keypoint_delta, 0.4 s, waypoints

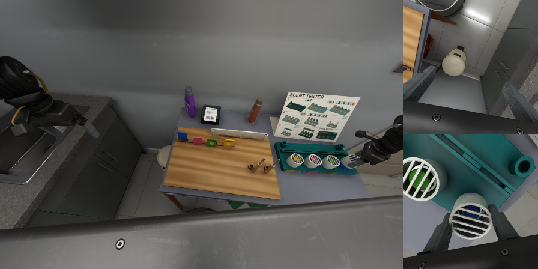R 757 624 279, 0 100 0, 69 0 72, 57. L -421 373 261, 0 100 0, -100 0 -3, 110. Base. Camera 711, 0 82 57, 100 0 0

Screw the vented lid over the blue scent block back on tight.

R500470499517499500482499502 L500500500 B500500500
